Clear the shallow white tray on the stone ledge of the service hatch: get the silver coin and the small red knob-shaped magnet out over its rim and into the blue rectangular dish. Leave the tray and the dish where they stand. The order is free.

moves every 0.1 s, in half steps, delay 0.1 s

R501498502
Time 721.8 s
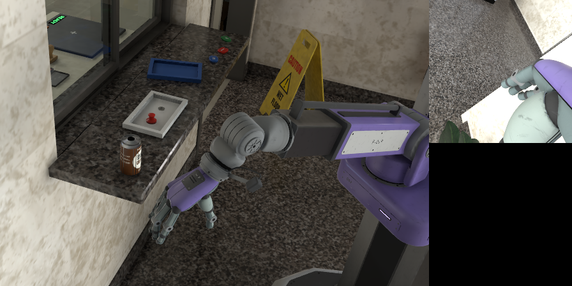C535 R502692445500600500412500453093t515490622i521603619m504605623r487605619l472601598e544649476

R498498516500502500500t500504500i500497501m500496500r500496500l500498501
R494496538500508500500t500507500i500494502m500493500r500493500l500495503
R488494565500514500500t500510500i500491503m500490500r500490500l500493504
R483494586500518500500t500511500i500490503m500489500r500490500l500494503
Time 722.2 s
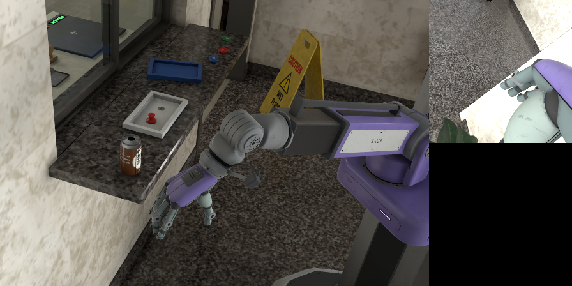C535 R501692450500600500410500456090t515495622i521599620m504600623r488600620l472598600e544649478

R481494601500520500500t500511500i500489502m500489500r500489500l501493503
R478494611500522500500t500511500i500489501m500489500r500489500l501492503
R478492615500524500500t500510500i500489501m500489500r500489500l501491503
R478494615500524500500t500507500i500490500m500489500r500489500l500490503
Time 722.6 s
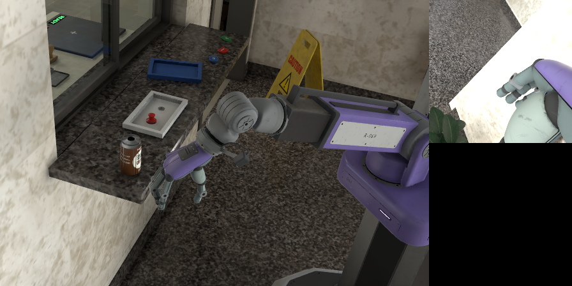C535 R497691469500600500405500469063t515508622i521586623m504587623r488587620l472589604e543649491

R478494615501522502500t500506500i500494500m500495500r500496500l500491502
R476494616501522502500t500505500m500495500r500496500l500498501
R476492616502522499500m500499500r500497500l500497501
R477492614502522499500t500505499i500493500m500495499
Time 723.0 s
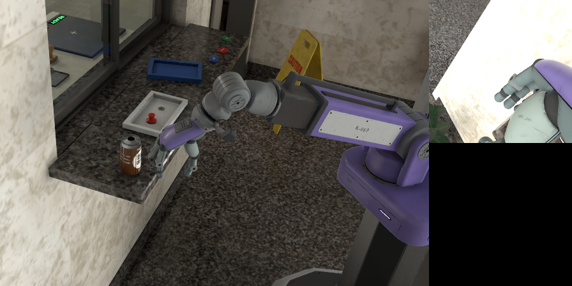C535 R493690492500600499401500484047t515516622i521578623m504578623r488579620l472581607e542648507

R477494614501522502500t500497500i500498500m500498500l500501500
R480494614501522502500t500499500m500499500l500499500
R478494615502524499500t500502500i500499500m500499500
R477494614502522499500t501517496i500491499m500496499
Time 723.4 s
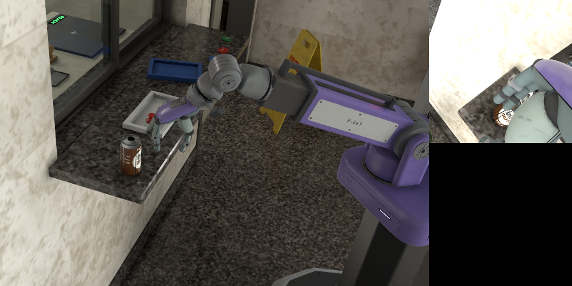C535 R488689514500600499400500499045t515516622i521576623m504576623r488577620l472580607e540648522

R477494614502522499500t500501500i500501500m500501500l500501500
R478494615501522502500t500498500m500502500l500499500
R478494615501524502500l500499500
R478494615501524502500i500502500
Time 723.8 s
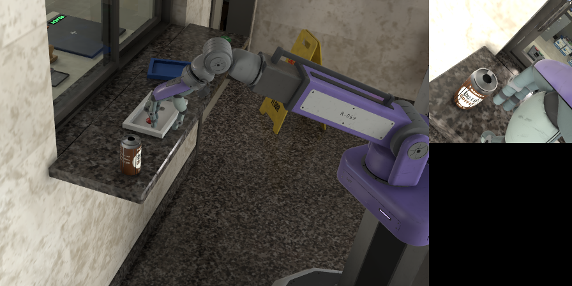C535 R484688537500600499401500515040t515521621i521575623m504576623r488577620l472579607e536646537

R477494614502522499500
R477494614502522499500l501499500
R477496614503522501500
R477498614501522502500
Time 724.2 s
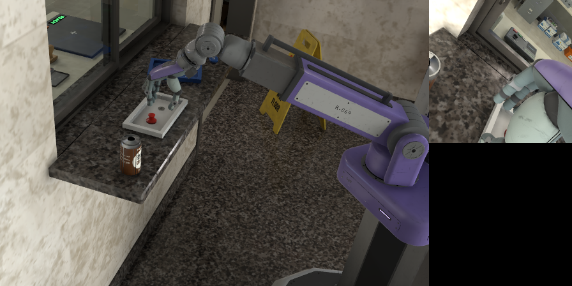C535 R479687559500600499405501530042t515520621i521576623m504576623r488577620l473577607e531645552

R478514608501522502500l500499500
R481534601500522500500
R485554582502524499500
R490568557503524501500
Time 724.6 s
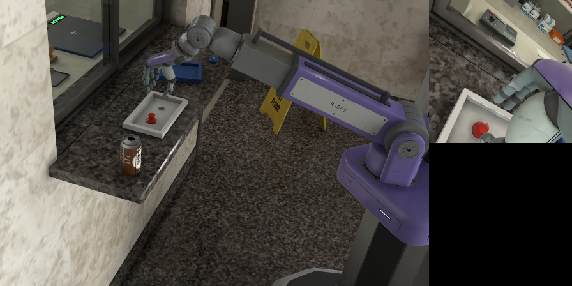C535 R475692581500600499410501544042t515519621i521576623m504576623r488577620l473576607e526648567

R494568530501520502500
R498556511501516502500
R501534502
R502514499
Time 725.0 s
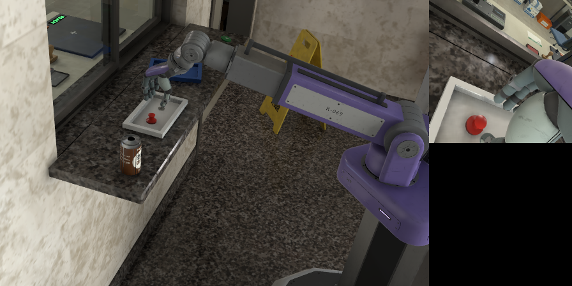C535 R474704587500600499417500555042t515519621i521576623m504576623r488577620l473576607e524658571

R502502499500502500500
hold
hold
R494510506
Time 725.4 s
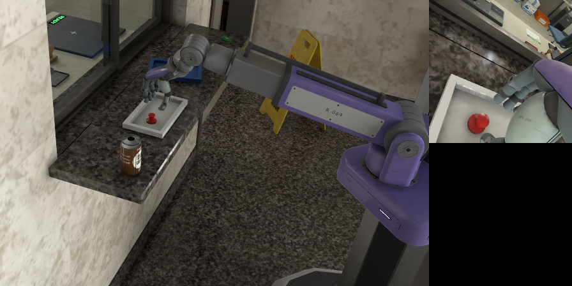C535 R474705586500600500417500556042t515519621i521576623m504576623r488577620l473576607e523660570

R487524513
R486540514
R489548509
R496548505
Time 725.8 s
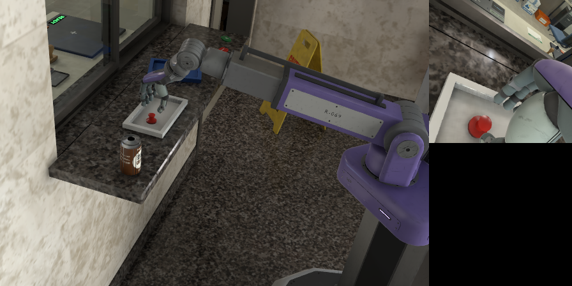C535 R472711589500600499417500556042t515519621i521576623m504576623r488577620l473576607e521663572

R499542503
R500530500
R502520499
R502510499
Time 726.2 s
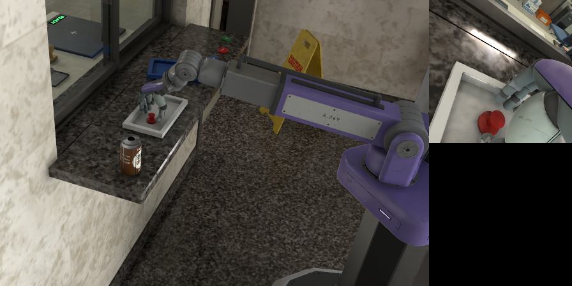C535 R471719589500600500417500556042t515519621i521576623m504576623r488577620l473576607e521671572

hold
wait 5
R503496501
hold
hold
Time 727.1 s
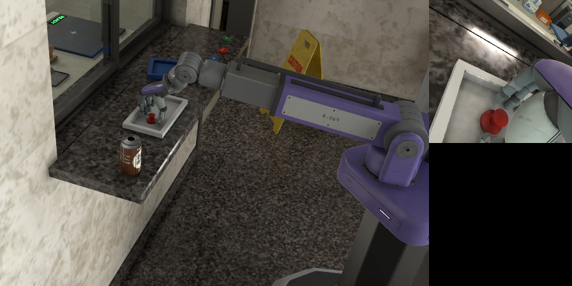C535 R471719589500600500417500556042t515519621i521576623m504576623r488577620l473576607e521672572

hold
Rt500501500i500499500m500499500r500497500l500492501
Rt500504500i500495500m500495500r500494500l500489501
Rt500508500i500492500m500492500r500491500
Rt500510500i500490500m500490500r500490500
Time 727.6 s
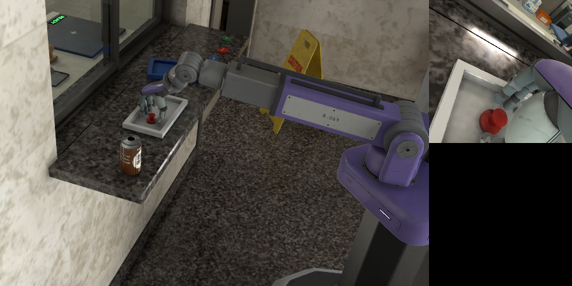C535 R471719589500600500417500556040t515520621i521575623m504575623r488574620l473570608e521672572

Rt500510500i500489499m500489500r500494500l500497500
Rt500508500i500495500m500496500r500494500
Rt500499500i500499500m500501500l500498500
Rt500504498i499498499m500500499r500496500
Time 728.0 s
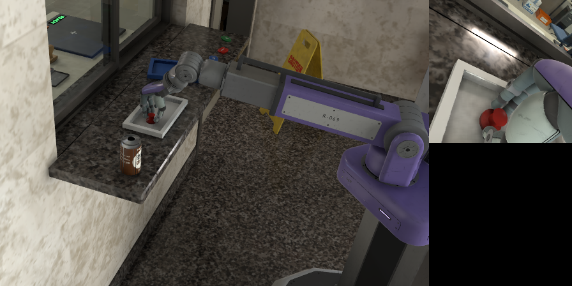C535 R471719589500600500417500556022t515528622i521566623m504565623r488565620l473564608e521672572

Rt501508497i499495499m500498499l500499500
R500500500t501507498i500496499
Rt501505499l500499500
hold
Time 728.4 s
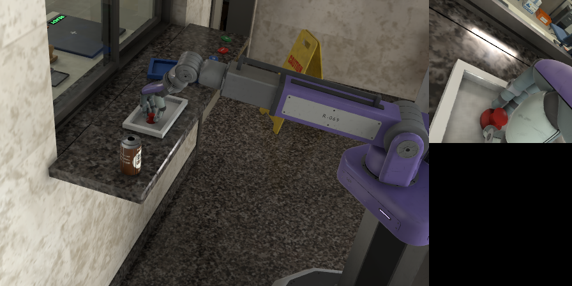C535 R471719589500600500417500556022t515529621i521566623m504566623r488561620l472563608e521672572

Rt500505499
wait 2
R503490501
R501478502
R501464509500498500500
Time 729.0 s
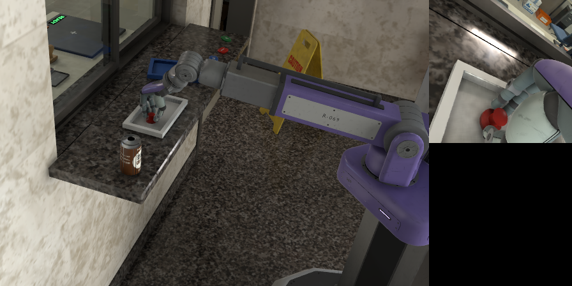C535 R471718589500600500417500556022t515529622i521566623m504566623r488561620l472562608e521671572

R502458521500496500500
R505464552500492500500
R509474583500492500500
R511486608500490500500
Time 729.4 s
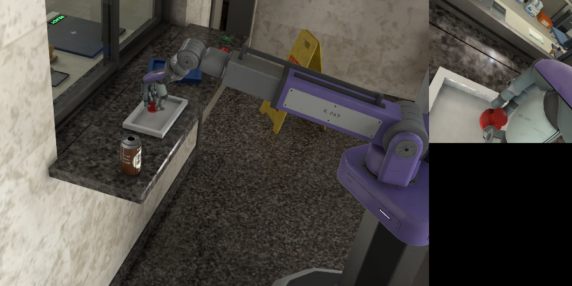C535 R472711596500600500415500553022t515529622i521566623m504566623r488561620l472562608e521665576

R511492618500490500500t501506498i499495499r500499500
R510496620501490502500t501507498m500497499
R509498619501492502500t501508497i499494499
R511498618501492502500t501508498i500494499
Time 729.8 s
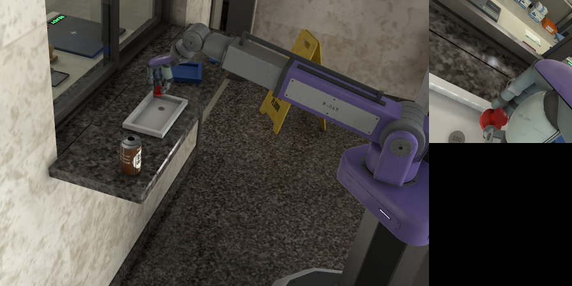C535 R474710618500600499412500547022t515529621i521566623m504565622r488560620l472562608e523664597

R511498618502490499500
R512500619502490499500
R512500619500492500500
R511500618501492502500
